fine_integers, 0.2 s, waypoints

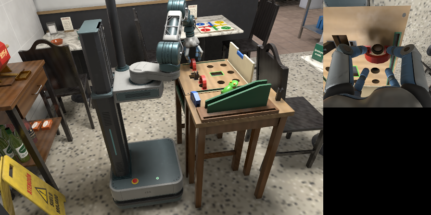R 432 343 78, 13 -3 -99, 70 71 7, 78, tips 0 -50 158, 48 0 158, 0 48 158, -48 0 158. Base. Camera 71 -1176 761, 6 81 -58, 99 -12 -6
43244,34340,7792,11515,27768,352,7846,0,-4950,15799,4798,0,15814,0,4796,15779,-4822,0,15785,0,0,0

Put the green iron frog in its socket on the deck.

44121,33231,10792,11508,27772,348,11380,0,-6638,15724,6638,0,15750,0,6645,15736,-6687,0,15727,40,0,-1
